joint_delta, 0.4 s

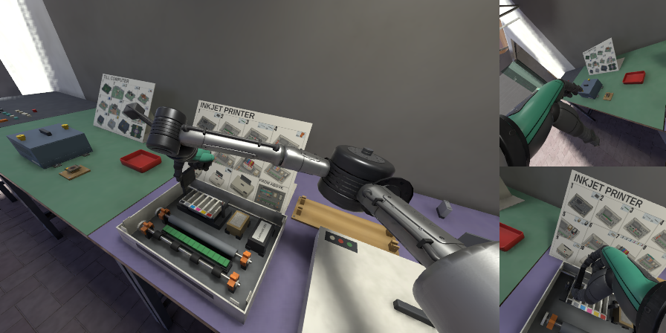R joints 94 20 -78 93 41 -99 116, 610 -14 139, 26 24 -93, 71 -71 1, 30, tips 14 14 124, 15 74 125, 6 45 63, -10 43 56, -22 42 51. L joints 78 70 -19 104 68 -88 20, 532 395 375, 34 1 -94, -94 -1 -34, 96, tips 15 12 123, 21 -106 124, 4 -106 125, -13 -107 122, -28 -104 102. Torso joints 197. Base. Camera 170 -30 439, 77 -30 -56, -32 -94 6

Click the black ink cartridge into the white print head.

R485497491498486502520485t501520497i502481496m500500500r500500500l500500500 L499500500500500501500500 B500500500
